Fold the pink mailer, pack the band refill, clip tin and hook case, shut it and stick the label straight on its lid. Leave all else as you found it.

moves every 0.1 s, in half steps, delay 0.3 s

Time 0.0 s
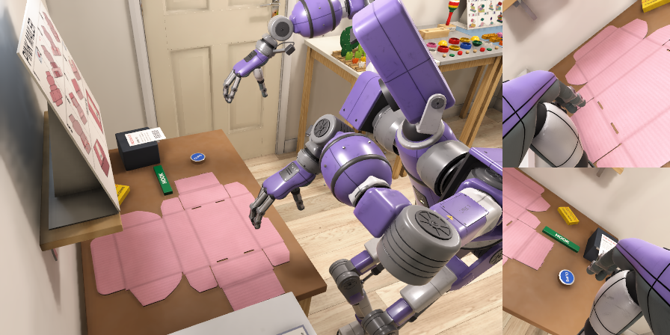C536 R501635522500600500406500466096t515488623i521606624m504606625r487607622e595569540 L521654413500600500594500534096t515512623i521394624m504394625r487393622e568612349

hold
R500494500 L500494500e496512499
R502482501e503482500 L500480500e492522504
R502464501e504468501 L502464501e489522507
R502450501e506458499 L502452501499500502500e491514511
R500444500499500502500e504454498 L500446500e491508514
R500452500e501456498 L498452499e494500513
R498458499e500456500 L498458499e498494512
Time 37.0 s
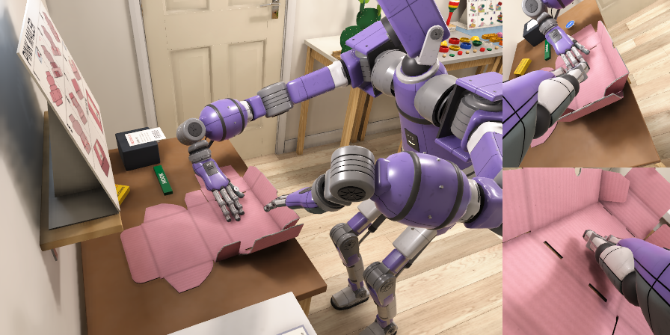C536 R482691460500600495563496422031t555604575i527644596m504656599r482645597e523637520 L535644386507599490559488420030t556396574i527356596m504347602r482355597e614607369

R506478487r500499501 L496504502
R508456484i500500499m502473520r500501499 L487514515
R510440488i500502498m501475516e489472507 L476526535
R506444492511500506500m499485508r500502498 L462540559502500501500
R505454497m498511493 L452550577
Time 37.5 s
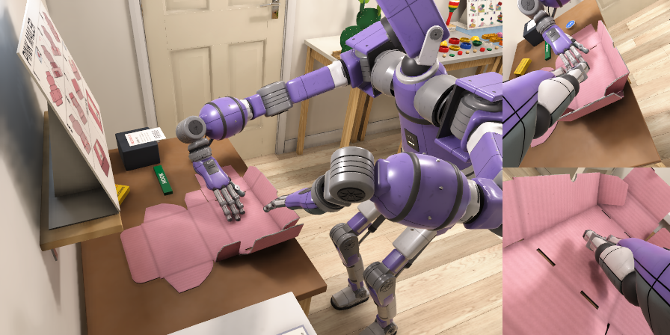C536 R483687458499600499564500423025t555604575i527641599m506646609r482643600e522635519 L535644386507599490559488420030t556396574i527356596m504347602r482355597e614607369

R501466511504504501500m498524484 L447560583502502501500
R496466530503508503500m499523484 L448564582503502503500e451522522
R494456552503516503500m499513490 L451568579
R498444568503520503500m500509491 L452572574503500503500
R511448581504526501500 L453576573503500503500
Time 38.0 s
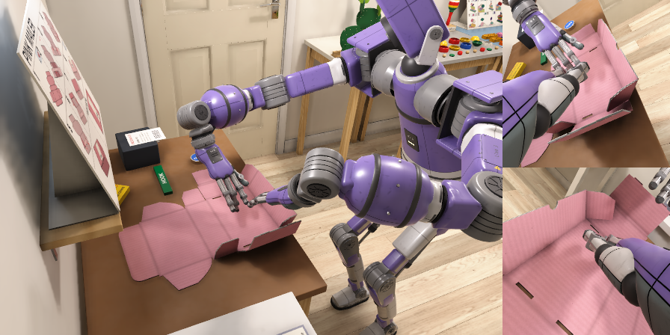C536 R484674457496600506563507423021t555604575i527643597m505636617r482645597e520630521 L525654401507599491559489420030t556396574i527356596m504347602r482355597e605612373

R525466586503530500500 L458580567503500505500
R540480590503532500500e522508621 L471588548
R548488586503532500500 L485588524
R555492584501534498500 L496578505
R555494581500534500500 L504560495e503524505
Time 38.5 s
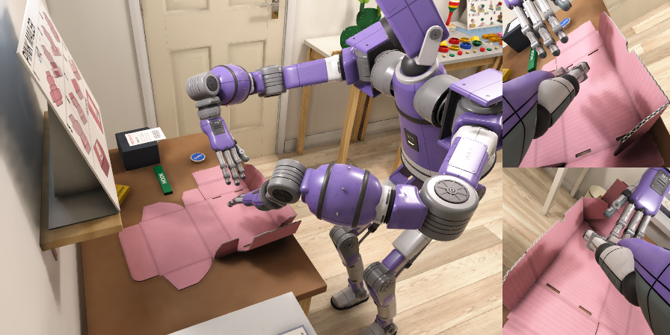C536 R486663475495599509547511412029t555604575i527643597m505653602r482645597e520631543 L512673420505600494558492419030t556396574i527356596m504347602r482355597e592621381

R556500580499532502500 L506550492e504516501
R555510571496528505500 L509550492m500503504
R556536561491522511500 L508544494m500507509
R556558551486516517500 L507536495r500503504
R558572543484512523500 Lm499510513
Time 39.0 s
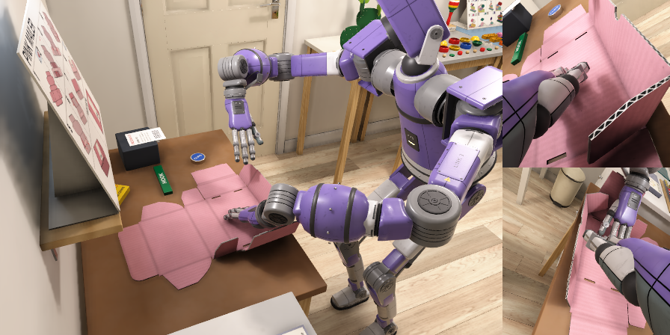C536 R500660497496599511519512402029t555604575i527643597m505653602r482645597e532630574 L510689423501600496559496419033t556396574i527354594m505341595r482353595e591629383

R556576539481510526500 Li500505506m499511514
R547562528484506523500 Li500506507m499512516r500505507
R530542520487502515500 Li500506508m499514517r500506508
R514522509 Li500507508m499514517r500507509
Li500507509m499513515r500509511
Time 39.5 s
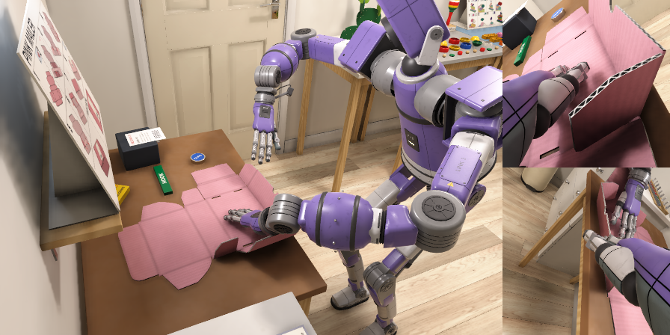C536 R515674510480598501502502400029t555604575i527643597m505653602r482645597e553616598 L511691422497600500559501419036t556396574i527352591m505339592r482351592e593631383

R497504497500500500500 Li500509510m498513515r500509510
Lm498514516r500509510
Li499510510m498516517r499509509
Li499509510m498516518r499509509
Lm498517518
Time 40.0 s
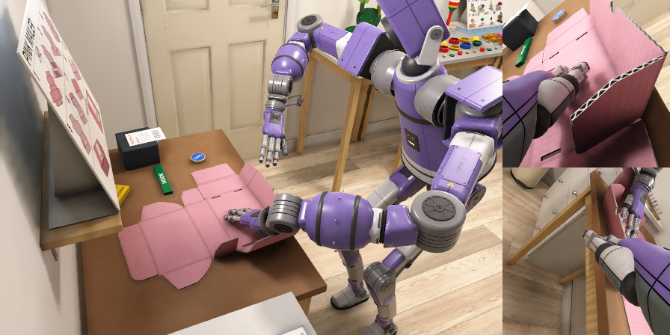C536 R519680512473596496501496400029t555604575i527643597m505653602r482645597e557608601 L510691423497600500559502419034t556396574i527354593m505341594r483353595e593631383

R494500498 Li500509510r500508509
R494502498 Li500510510m499519519
R494502498 Lr500508509
Li500510510m499520520
Lm499521520r500507507
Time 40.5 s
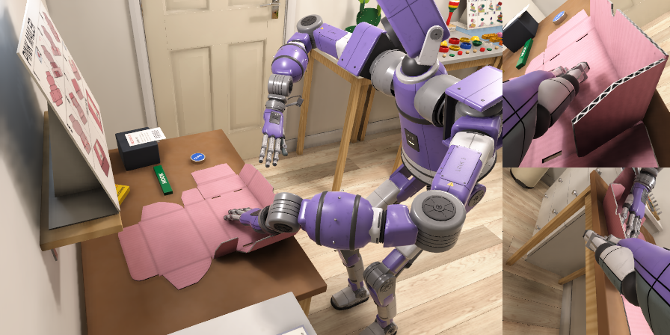C536 R519680512473596496501496400029t555604575i527643597m505653602r482645597e557609601 L510691423496600501559503419032t556396574i527355595m504343597r482355597e593631383

Lm499521520
R492502504 Lm499522521
R480504512500498500500 Lm499523521
R470514511500496500500 Li500509509m499524522r501507506
R467534499
R472542487500498500500 Lm499525522r501506506
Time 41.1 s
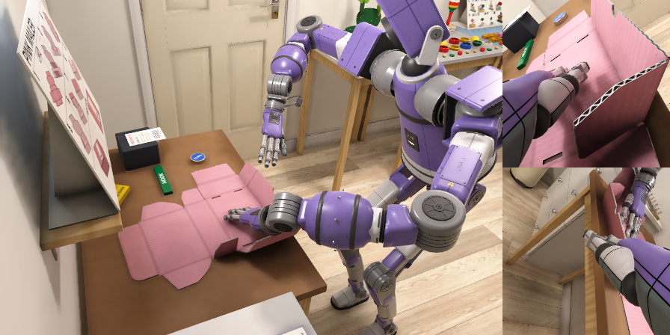C536 R518680512473596496502496400029t555604575i527643597m505653602r482645597e557609601 L510690423496600501559503419031t556396574i527357597m504344598r482356598e593631383

R480538483 Li500508509r501507507
R473522488 Lm499526522
R454512496 Li500508508r500506506
R439500496 Li500509509m499527523
R435494491500498500500e477530478
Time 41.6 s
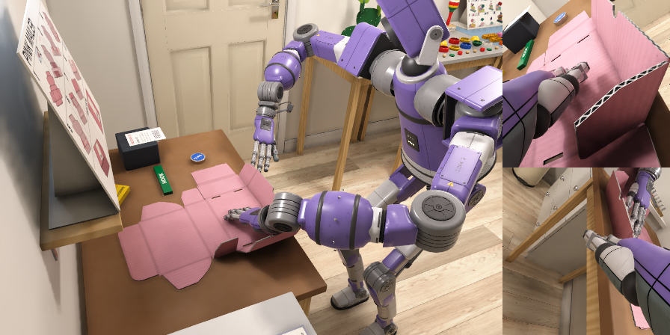C536 R512687512473596495504496400029t555604575i527643597m505653602r482645597e555616599 L510690424496600501559503419030t556396574i527357598m505344599r482357599e593631383

R434484479502494501500 Li500507507m499527522
R439476468503492503500 Lm499528523r501505505
R447474454505486504500
R453478441507476504500r499500499 Lr501504505
R461482434509468505500m498501499 Li500506506m499529523r501504504
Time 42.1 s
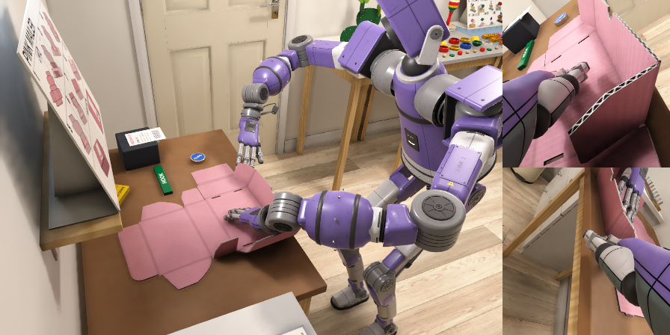C536 R498687510473596495506496400029t555604575i527643597m505653602r483645598e549625594 L510690424496600501559504419030t556396574i527358598m505345600r482357599e593631383

R471484435511464506500 Lr501503503
R484488435511466506500 Lr500502503
R499492435507474504500 Li499506505m498530524
R505494450507486498500i500501499 Lr500502502
R499494473508494494500 Li499505505
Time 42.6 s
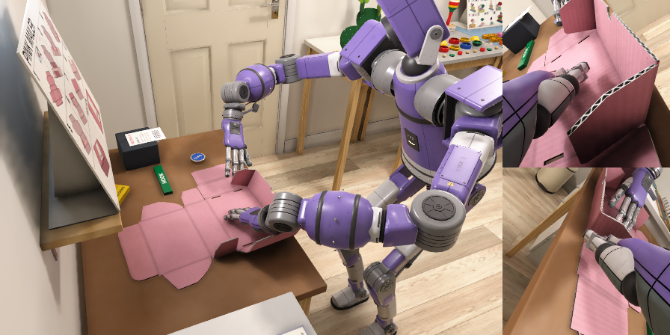C536 R487681496471595494529503404029t555604575i527643597m505653603r482644597e537636578 L510690424496600501559504419030t556396574i527358598m505345600r483357599e593631383

R489488491514500486500 Li500506506
R481480498519504480500i501501498
R476474498525506476500 Li500505505r500501500
R469472500525506476500
R458466507525508482500 Lr500500499
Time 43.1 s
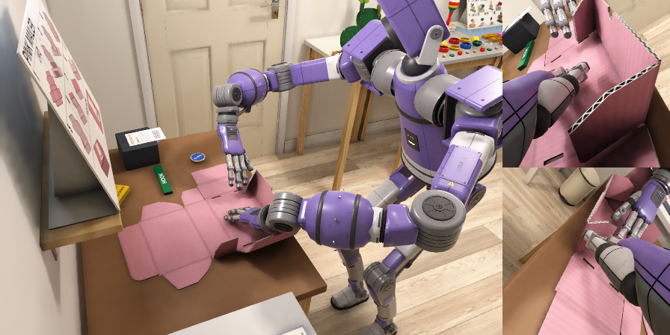C536 R487678487474597499541509409030t555604575i526643597m504654602r482644597e530637565 L510690424495600501559504419030t556396574i527358598m504345600r482357600e593631383

R444460518526514493500i500500501
R432460527524518502500i500500501 Li500504505r501500499
R427474528523522506500e484456463 Lr501500498
R426496527521522507500e486462460 Li500504504r500499497
R426518524518522507500 Li500504504r500498496
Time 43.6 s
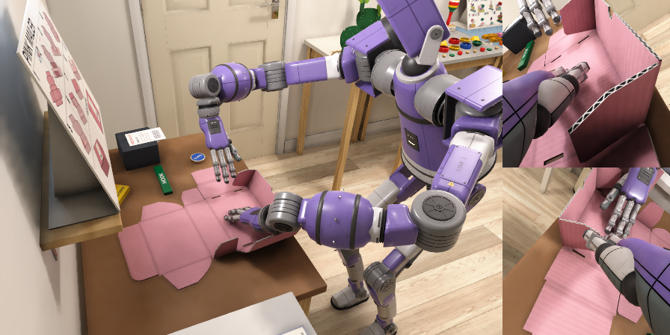C536 R479670489491597521537523410030t555604575i527644596m504654602r482644597e521629550 L510690424495600501559504419030t556396574i527358598m504345600r482357600e593631383

R434536518515520504500 Li500503503r500498495
R443542513512518505500 Lr500497494
R462546505507514504500 Lr500497493
R481546498 Lr500499499
R494540495 Lr500502503
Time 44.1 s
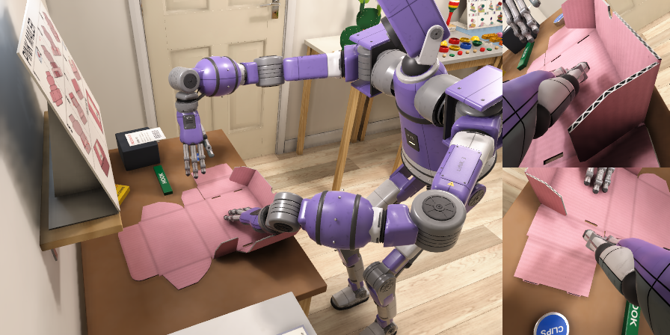C536 R461669497494592538518539410030t555604575i527644597m504654602r482644597e518621538 L510690424496600501559503419030t556396574i527357597m504345600r482355598e593631383

Lr500502504
Lr500502503
Rm501500500
hold
Rm501499501
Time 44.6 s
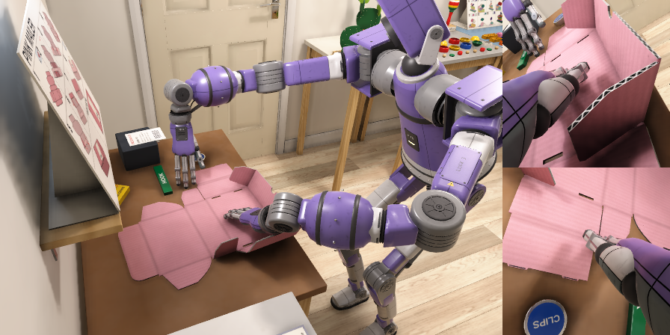C536 R457677498495591542512542410030t555604575i527644597m504654602r482644597e518623531 L510690423496600501559503419031t556396574i527357597m504344599r482355596e593631383

R500504497
R502504491
R504504485
R505504481
R506504484
R503500490m501501499 Lm499531525
